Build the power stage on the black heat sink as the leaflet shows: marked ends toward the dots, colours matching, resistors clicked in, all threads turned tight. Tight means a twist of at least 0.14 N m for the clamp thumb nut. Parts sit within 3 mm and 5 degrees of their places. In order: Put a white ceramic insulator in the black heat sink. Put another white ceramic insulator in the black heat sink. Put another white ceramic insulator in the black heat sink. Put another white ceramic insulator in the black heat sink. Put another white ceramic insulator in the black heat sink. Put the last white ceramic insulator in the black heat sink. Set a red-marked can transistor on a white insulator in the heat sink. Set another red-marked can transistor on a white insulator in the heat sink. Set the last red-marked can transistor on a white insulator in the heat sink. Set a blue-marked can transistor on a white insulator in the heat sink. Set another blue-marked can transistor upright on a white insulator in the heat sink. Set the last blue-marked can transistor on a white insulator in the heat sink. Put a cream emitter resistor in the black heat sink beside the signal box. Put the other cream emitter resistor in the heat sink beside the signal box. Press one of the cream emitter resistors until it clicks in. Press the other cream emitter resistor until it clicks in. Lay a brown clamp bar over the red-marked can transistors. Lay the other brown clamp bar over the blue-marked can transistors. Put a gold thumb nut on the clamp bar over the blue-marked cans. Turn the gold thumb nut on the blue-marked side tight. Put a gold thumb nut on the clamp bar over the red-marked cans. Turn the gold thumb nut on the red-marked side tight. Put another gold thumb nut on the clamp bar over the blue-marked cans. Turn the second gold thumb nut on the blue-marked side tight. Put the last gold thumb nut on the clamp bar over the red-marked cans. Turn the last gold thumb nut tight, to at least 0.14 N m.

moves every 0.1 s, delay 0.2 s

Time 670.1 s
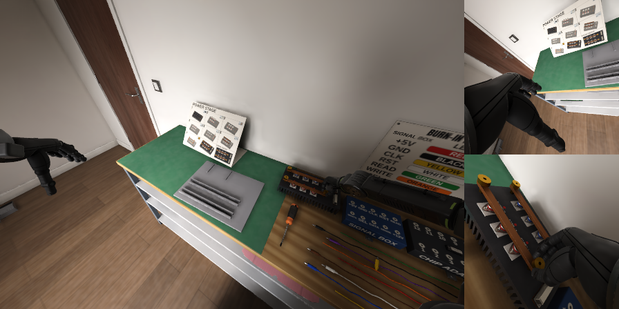C541 R606644355499600499530501595013t511527604i521551605m505553605r492535547l482535543e621565270 L406564311500600500513500401081t513510603i518411604m503410605r489410602l476412586e370543227

R499499500501565499500t505510497i498494498m500493497r500501500
R499498500500548499500e481513528
R499498499500527499500
hold
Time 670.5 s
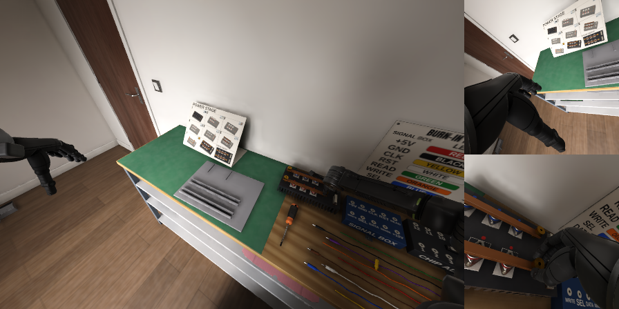C540 R606644356500600501585500553013t512526604i520550605m505552605r492535547l482535543e615571279 L406564311500600500513500401081t513510603i518411604m503410605r489410602l476412586e370543227

hold
R499499499
R499499499499501500500
hold
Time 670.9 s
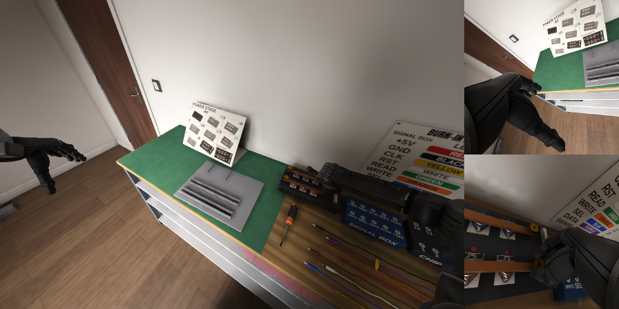C541 R606644356500600501589499545013t513526604i520551605m504552605r492535548l482535543e614571280 L406563311500600500513500401081t513510603i518411604m503410605r489410602l476412586e370543227

hold
R499499499500499500500t502506499i499496499m500496499
R499499499500496500500t500501500i500499500m500499500
R499499499499486500500t500499500i500501500m500501500
R499499499499473500500t500498500i500502500m500501500
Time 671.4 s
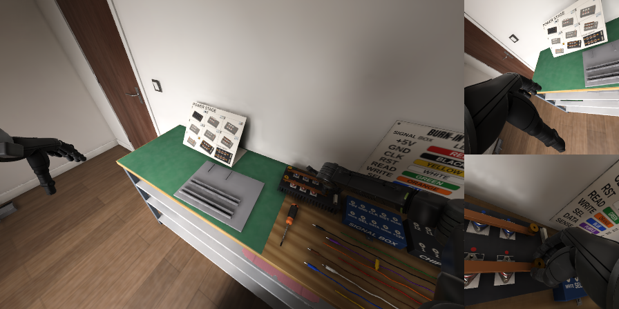C541 R606644356500600501589499545014t512526604i520551605m504552605r492535548l482535543e614571280 L406563311500600500513500401081t513510603i518411604m503410605r489410602l476412586e370543227

R499499499499456500500t500498500i500502500m500502500
R500500499500442500500t500497500i500503500m500502500
R501500498500436500500t500498500m500503499
R502500497500436501500
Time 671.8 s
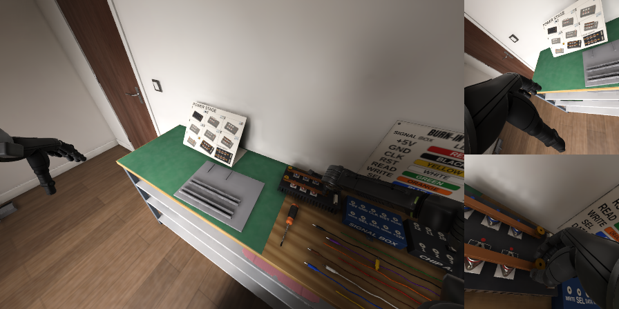C541 R606644356500600500568500573018t512524604i520553605m504555606r492535548l482535543e619568274 L406564311500600499513499401081t513510603i518411604m503410605r489410602l476412586e371543226

R502498498500442501500i500503500r500498502l500500501
R502497500501449501500t500499500m501501500r500499505l500498505
R502497501502455500500r500499505
R502498501502458500500i500501500l500499502
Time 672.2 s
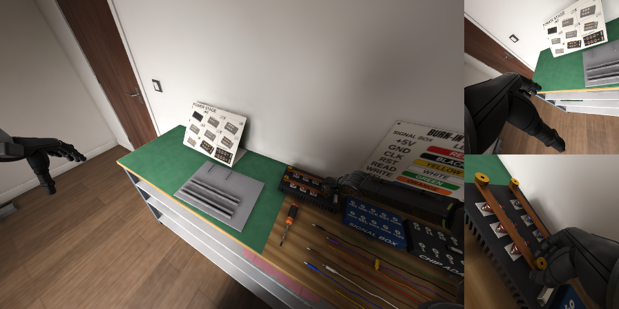C540 R605645355500600498503502600022t512522604i520556605m504557605r492534549l482535544e622564269 L406563311500600500513500401081t513510603i518411604m503410605r489410602l476412586e370543227

R501498501502455500500r500500502l501500501
R500498500502451501500r500500502l501500501
R499498500501444502500
R499498500501437502500r500500502l500500501
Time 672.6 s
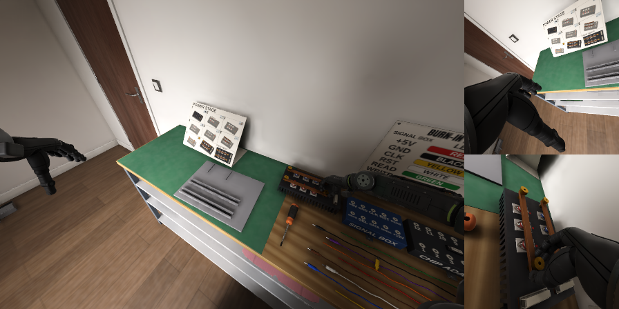C541 R607644355501600498454502589024t512521604i520558605m505558605r492534553l482533548e620567271 L406564311500600500513500401081t513510603i518411604m503410605r489410602l476412586e370543227

R498498500501444502500l500500501
R497498499501464501500l500500501
Rl500500501
R499498497500494500500
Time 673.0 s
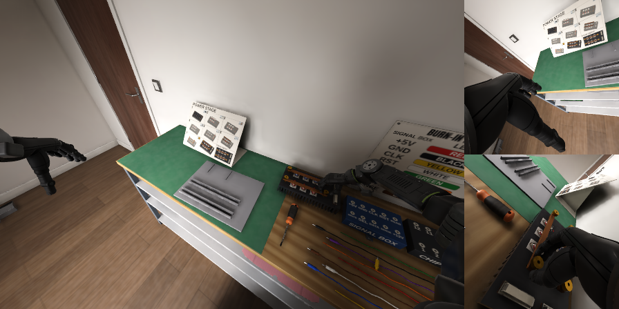C541 R607644356500600500409500542024t512521604i520558605m505558605r492534555l482533549e611574283 L406564311500600500513500401081t513510603i518411604m503410605r489410602l476412586e370543227

hold
hold
R500500500
hold
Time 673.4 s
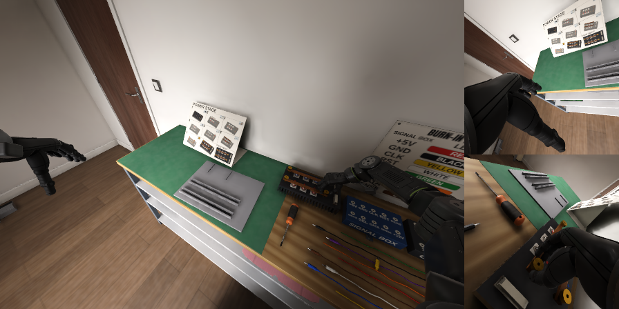C540 R606644356500600500406499534024t512521604i520558605m505558605r492534555l482533550e611575284 L406563311500600500513500401081t513510603i518411604m503410605r489410602l476412586e370543227

hold
Rt501502501i500497500m500498501
Rt501504501i500494500m500496501
Rm500495500
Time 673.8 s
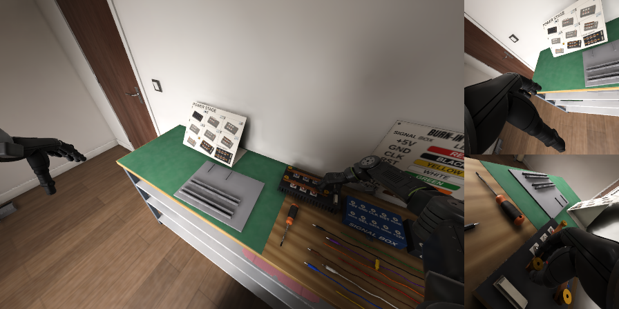C541 R606644356500600500406500534024t512521604i520558605m505558605r492534555l482533550e610575284 L406564311500600499513499401081t513510603i518411604m503410605r489410602l476412586e370543226

Rt500506500i500494500m500494500
Rt500501500i500494500m500494500
Ri499499500m500495500
Rt500507498i499497499m500498499
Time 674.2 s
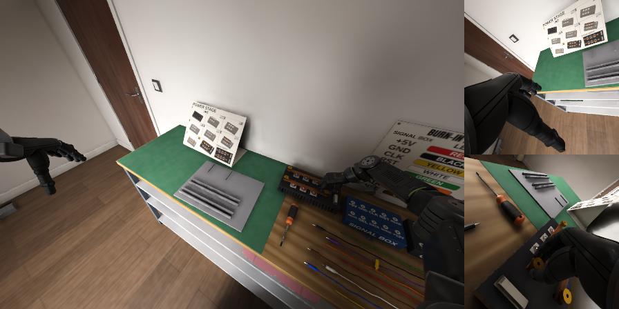C541 R606644356500600500406500534016t513524605i521552606m505552606r492534555l482533550e610575284 L406563311500600500513500401081t513510603i518411604m503410605r489410602l476412586e370543227

Rt501513497i499495498m500498498r500500498l500500499
Rt501516495i499493497m500496497l501500498
Rt501513496i499495498m500496498r500500497
R499499499500504500500i498494498l501501498
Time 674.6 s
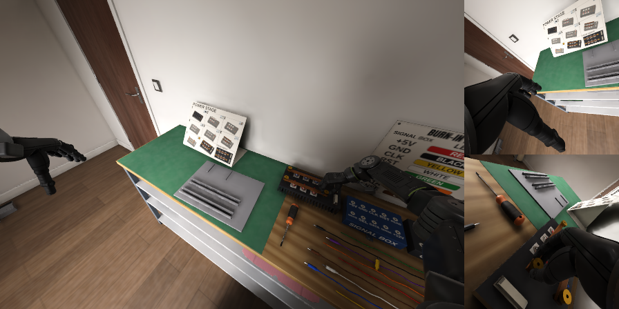C541 R606644356500600500406500534014t512525605i521551606m505551605r492534555l482533549e610575284 L406564311500600500513500401081t513510603i518411604m503410605r489410602l476412586e370543227

R499499499500522500500r500500498l501500498
R499499499500542499500r500500498l500500498
R500499499501555499500e529477462
R500499498501558500500t502513496i499493498m499495498r500500498l500500498
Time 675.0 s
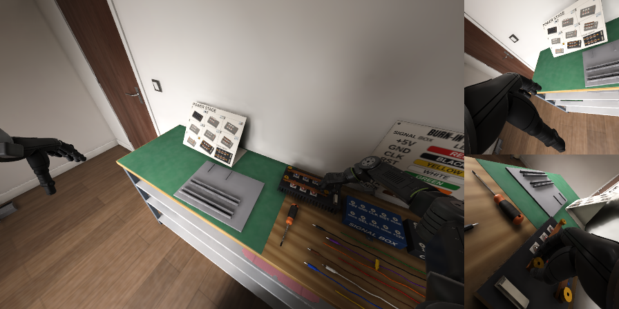C541 R607644356500600499411501546014t512526605i520552606m506551605r492534552l483533547e615573279 L406564311500600500513499401081t513510603i518411604m503410605r489410602l476412586e370543226

R499499498502555501500t502515496i499492498m499494498r500500498
R499499499502549502500i499491497m500494497r500500498l500501498
R498499499502544502500i498491497r500501498
R498499499501544502500
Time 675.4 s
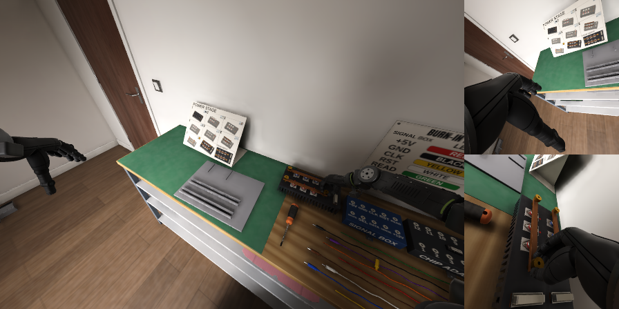C540 R607644356502600499458502591013t512527604i521552606m505551605r492534550l482533545e621565270 L406563311500600500513500401081t513510603i518411604m503410605r489410602l476412586e371543227

R498499500501548501500
R499499500501552500500
R499498501502558499500t505513496m499491497r499501499l500501499
R499498501502563499500
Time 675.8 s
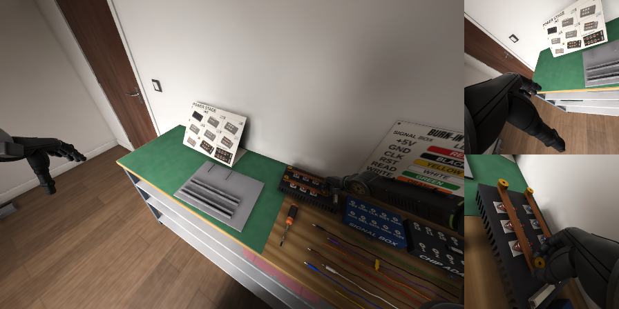C541 R606644355499600498508502600012t510527604i521551606m506553605r492535548l482534544e621565269 L406563311500600499513499401081t513510603i518411604m503410605r489410602l476412586e370543227

R499498501501567499500
R499498500501564499500
R499498499500546499500t506514496m500493497r500501499
R499498499500525499500
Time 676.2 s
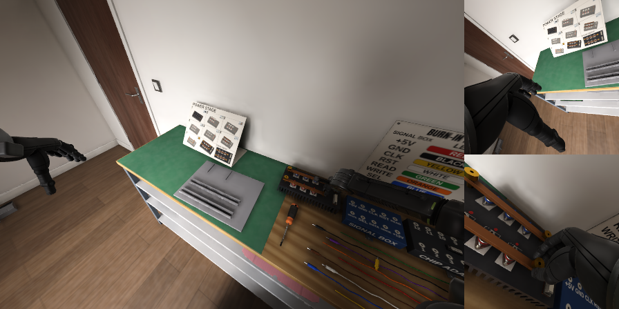C540 R606644356499600500572501570013t511526605i520551605m505552605r491535547l482535543e617571276 L406563311500600500513500401081t513510603i518411604m503410605r489410602l476412586e370543227

hold
hold
hold
hold
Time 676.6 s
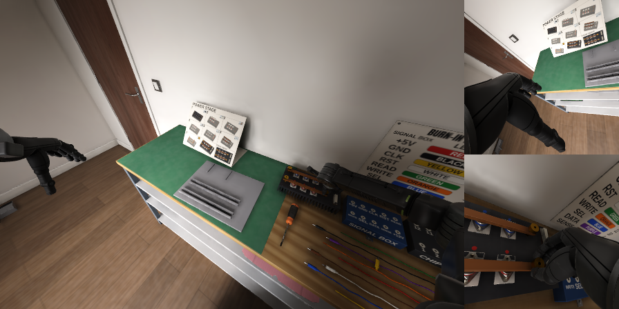C541 R606644355500600501589500545013t512527605i520551605m504552605r491536547l482535543e614573279 L406563311500600500513500401081t513510603i518411604m503410605r489410602l476412586e370543227

Rt502507498i499496499m500496498
R499499500499497500500t499500500i500499500m500499500
R499499500499486500500t500499500i500501500m500501500
R499499500499472500500t501498500i500502500m500502500
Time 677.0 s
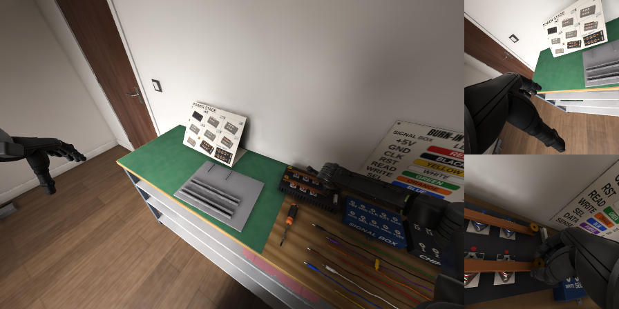C541 R606644356500600501589500545014t511526605i520552606m504552606r491536547l482535543e614573279 L406563311500600500513500401081t513510603i518411604m503410605r489410602l476412586e370543227

R500499499500455500500t501498500i500503500m500502500e516484479
R500499499500442500500t501497500i500503500m500502500
R501499497500436500500t500496500i500505500m500504500r500499503l500499503
R501500497500436500500
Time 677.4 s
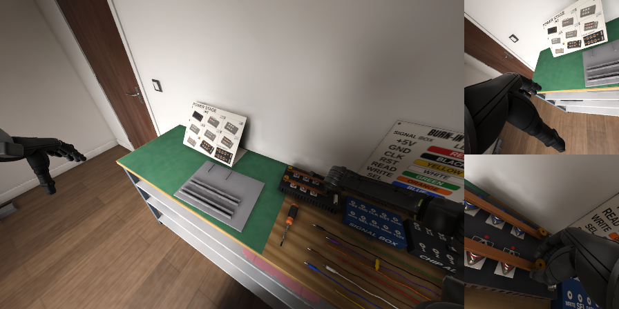C541 R606644356500600500561500579019t512523605i520555606m504555606r491536547l482535543e619568273 L406563311500600499513499401081t513510603i518411604m503410605r489410602l476412586e371543227

R502499497500442500500m501502499r500498506l500498505
R502498500501449500500
R503497501502455500500t501500500r500500503l500500503
R503498501502456500500r500500502l501500501
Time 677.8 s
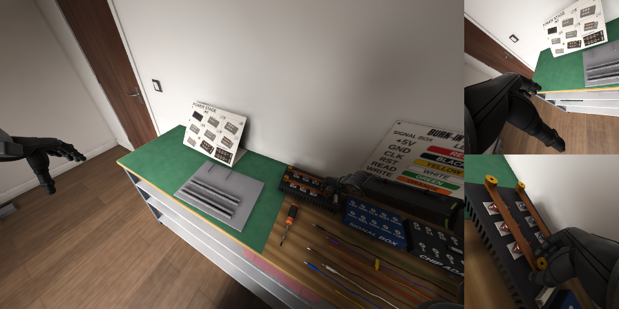C540 R606644355500600498495502600026t512520605i520558606m505558605r492534552l482533547e622565269 L406563311500600500513500401081t513510603i518411604m503410605r489410602l476412586e370543227

R502498501501454501500i500499499r500500502l501500501
R500498500501450501500l501500501
R497498499501443502500i500496499l500500501
R498498500502436502500r500500501l500500501e470523542
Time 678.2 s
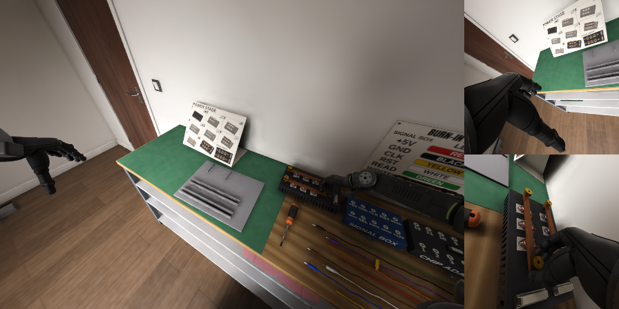C541 R607644355501600498446502584026t513520605i520559605m505558605r492534554l482533549e620567271 L406563311500600500513500401081t513510603i518411604m503410605r489410602l476412586e370543227

R498498500502446502500
R498497500501466501500
hold
R499498498
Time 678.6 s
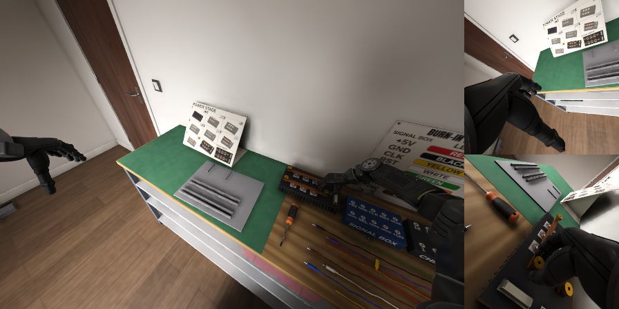C541 R606644356500600500407499538025t513520605i520557605m505558605r492534555l482533550e612574283 L406563311500600499513499401081t513510603i518411604m503410605r489410602l476412586e370543226

hold
hold
hold
Rt500502499i500501500
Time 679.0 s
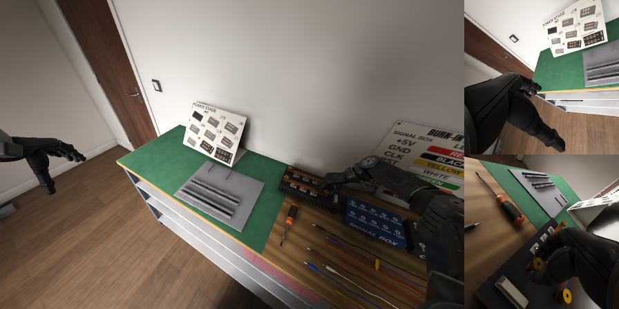C540 R606644356500600500406500534025t513520605i520557605m505558605r492534555l482533550e611574284 L406563311500600500513500401081t513510603i518411604m503410605r489410602l476412586e370543227

Rt500506499i500496500m500495500
Rt500506500
Rt500504500
Rt500498500i500496500m500495500
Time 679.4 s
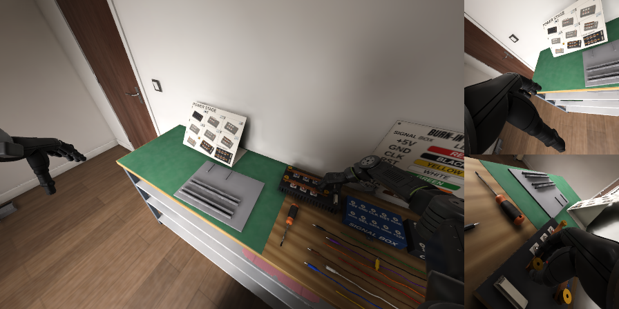C541 R606644356500600500406500534019t513524604i520555605m505555605r492534555l482533550e611574284 L406563311500600500513499401081t513510603i518411604m503410605r489410602l476412586e370543226

Ri500496500m500495500
Ri500498500m500495500
Rt500506499m500499499
Rt501511498i499498499m500498498r500500498l500500498
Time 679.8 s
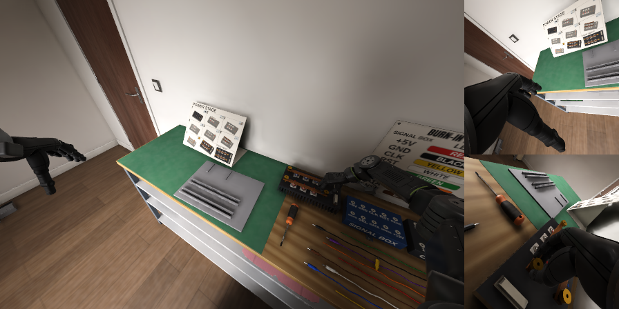C541 R606644356500600500406500534017t512522604i520552605m505550606r492534555l482533550e611574284 L406563311500600500513500401081t513510603i518411604m503410605r489410602l476412586e371543227

Rt501508498i499499499m500499498l501500498
Rt501506499i499498499m500498499r500500497
R500499499500513500500t501507499i499496499m500496499l501500498
R499499499500534500500t501508498m500495498r500500498
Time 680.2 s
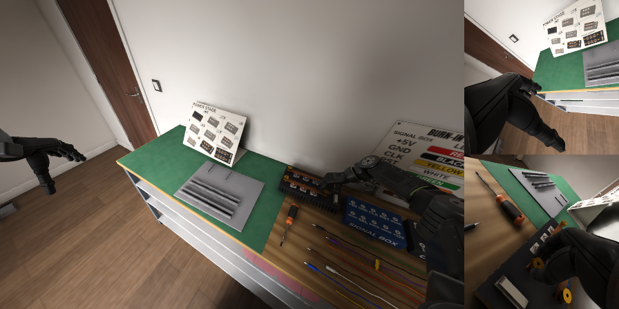C541 R606644356500600500406500534015t513525604i520553605m505552605r492534553l482533548e611574284 L406563311500600500513500401081t513510603i518411604m503410605r489410602l476412586e370543227

R500499499501551500500r500500498l500500498
R500500498501558500500t501510497i499495498r500500498l500500498
R499499498501557501500t502512497i499494498m499495498r500500498
R499499498502552501500t502512497i499492498m499493498r500500498l500501498
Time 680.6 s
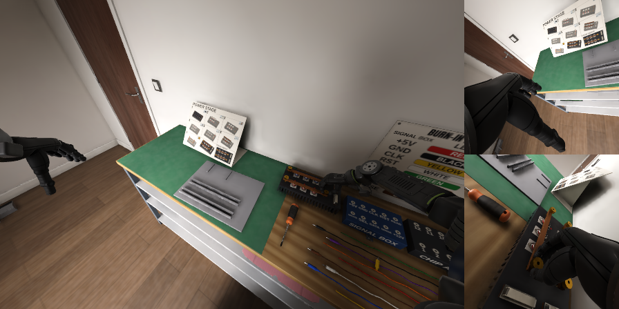C540 R607644356502600499432502573014t512526604i520553605m506551605r492534551l482533546e619569274 L406563311500600500513500401081t513510603i518411604m503410605r489410602l476412586e370543227

R498499499502547501500r500500498
R497499499502544501500r500501498
R497499499501546501500l500501499
R498499499502549500500
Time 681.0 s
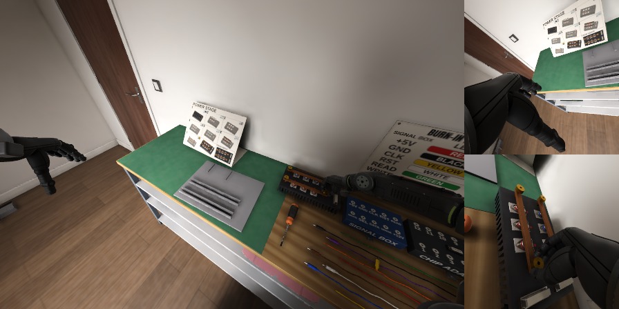C541 R607644355501600498483502599013t511526604i520552605m505551605r492534549l482534544e622565269 L406563311500600499513499401081t513510603i518411604m503410605r489410602l476412586e370543227

R498499500502555500500
R499499500502561499500t505511497r500501499
R498499500502565499500
R498499500501567499500e478517535
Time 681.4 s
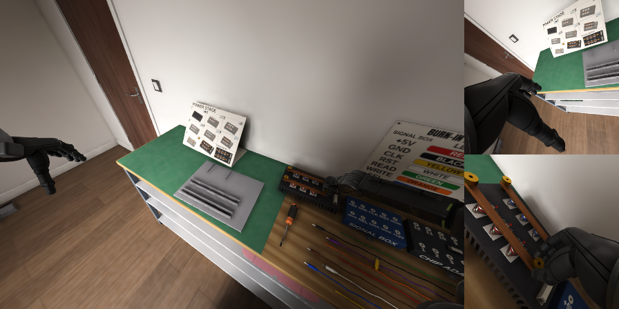C540 R606644355499600499543502590013t510526604i520552605m505551606r492535548l482535543e620567271 L406563311500600500513500401081t513510603i518411604m503410605r489410602l476412586e370543227

R498499500501554499500
R498498500500533498500
hold
R498499500500505499500
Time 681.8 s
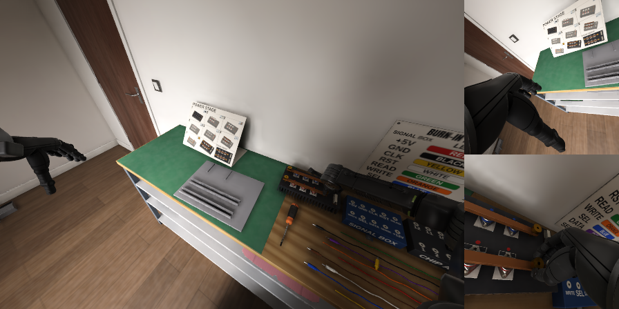C541 R606644356499600500588501548013t511526604i520552605m505551605r492536547l482535543e615571279 L406563311500600500513500401081t513510603i518411604m503410605r489410602l476412586e370543227

hold
hold
hold
R498499500500499500500t504509498i499495499m500495498
R498499500500496500500t501502499i500498499m500498499
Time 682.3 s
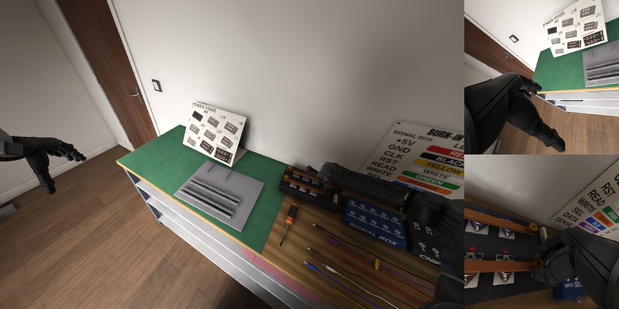C540 R606644356500600500590500544013t511526604i520552605m505551606r492536547l482535543e614571281 L406563311500600500513500401081t513510603i518411604m503410605r489410602l476412586e370543227

R499499500500485500500t500499500i500501500m500501500
R499499500500472500500t500498500i500501500m500501500
R499499500500455500500t500498500i500502500m500502500
R500499499500442500500t500498500i500503500m500502500
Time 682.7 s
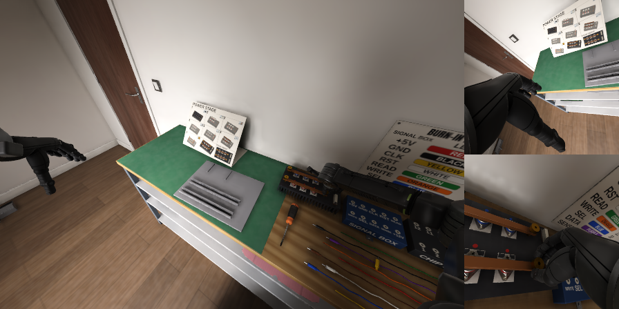C541 R606644356500600500583500556016t511525604i520554606m505553606r492536547l482535543e616570278 L406563311500600500513500401081t513510603i518411604m503410605r489410602l476412586e370543227

R500500498500436500500t501496500i500504500m500505499r500500501l500500501
R501499498500435501500t501497500r500500503
R501499498501441501500t502498500m500503499r500499503l500498505
R502497500502449501500r500499505l500499503
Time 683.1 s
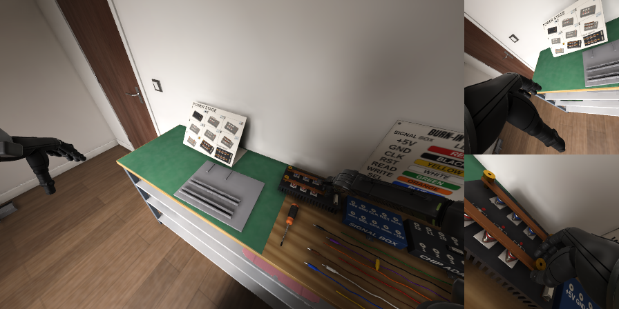C540 R606644355500600498527502596024t511521604i520557606m505558605r492535548l482535544e621566270 L406563311500600500513500401081t513510603i518411604m503410605r489410602l476412586e370543227

R503497501502455500500
R503498501502456500500l500500501
R501498501502453500500m501499500r500499503l501499503
R499498500502450501500
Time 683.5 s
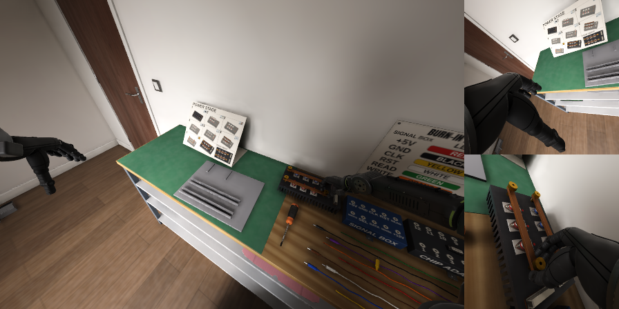C541 R606644355501600498471502596026t513521604i520559606m505559605r492534553l482534547e621565269 L406563311500600500513500401081t513510603i518411604m503410605r489410602l476412586e370543227

R497498499501443502500i500497499r500500502
R496498498501436501500i501495499
R494498496500445502500
R493497494500465501500i504493498
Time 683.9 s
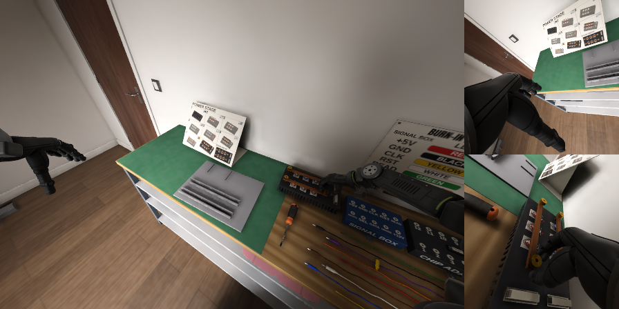C541 R607644356501600500421501561027t513521604i516562606m506558605r492534556l482533550e615571276 L406563311500600499513499401081t513510603i518411604m503410605r489410602l476412586e370543226

Ri505493498
Ri505495499
R499498495i501500500
Ri499503501
